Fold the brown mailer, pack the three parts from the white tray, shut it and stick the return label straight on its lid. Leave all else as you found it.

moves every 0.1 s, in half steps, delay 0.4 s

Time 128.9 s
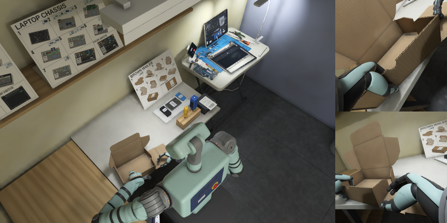C553 R499886437428550453444497583025t513520605i518558605m504559605e615862420 L455894408506599492554489417000t512469605i517461604m502459602e426834330

hold
hold
R500498497t500497499i500503500m500503500
R508500497t500492499i500508500m500508500 L501516493
R536500505501502496500t500490500i500510500m500510500 L500506497491500498500
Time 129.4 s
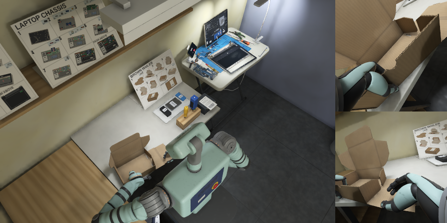C553 R505886441428550453444497583025t513520605i518558605m504559605e621859425 L455894408506599491554489417000t512469605i517461604m502459602e426834330

R563500517504506490500m500507500 L499492499488500495500
R573500524505508488500 L497482500488500495500
R569504522504508490500 L497472503490500493500
R546518521501506493500 L497468506490500493500
R518530516501504496500 L497468506488500495500
R492522500 L497470506490500493500
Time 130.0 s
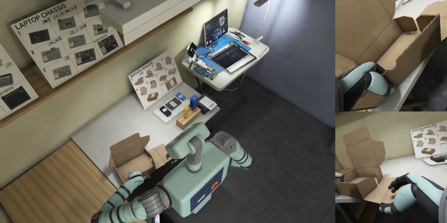C553 R515887444429555456446499584045t512511605i518568605m504568605e630852423 L455893408509599487554484418000t512469604i517460604m502459603e424832332

R474506484 L497472506490500493500
R466498477 L497482503
R468496476 L500492500
R469490477501498501500
R469486480504496504500 L503500497
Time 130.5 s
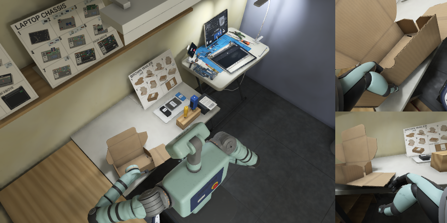C553 R521892447430559459450500586046t512510605i518569605m504569605e630851422 L454885409515596477553473420000t512468604i517460604m502459603e421827337

R467486480503496508500i500500501 L505516494507500504500
R462490479500496508500 L507534490516500509500
R458496478499496510500 L508540488520500513500
R457498479503494514500i500499500 L509540487519500512500
R458496486515486516500 L507534490512500508500
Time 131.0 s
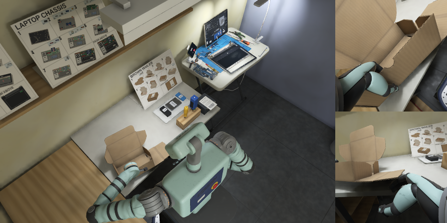C553 R511890441429558459448497586046t512510605i518569605m504569605e623857416 L454884409516596476553472420000t512468604i517459604m502458603e421827337

R462490495526480516500 L505528494e508512494
R470486503535474515500 L504520498
R479484508542470514500
R483482509544470514500i501502500
R485482508544470511500i501503500
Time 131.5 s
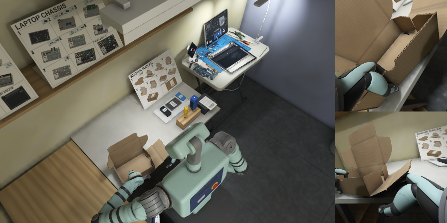C553 R500889436426552457442484580046t512510605i517568606m504569605e616861423 L455893408506599491555489417000t513469604i517460604m502459602e426834330

R485480508543468509500i501504500
R485474508541466508500
R483470506541464508500i501504500
R485468505540464507500i501504500
R485466505540464507500
